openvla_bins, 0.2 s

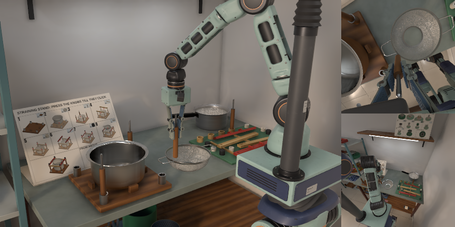R 19 75 1402, 0 95 32, 90 -14 42, 18. Base. Camera 1551, 1 -95 -32

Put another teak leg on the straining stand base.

109 139 97 128 128 128 1 128 128 128
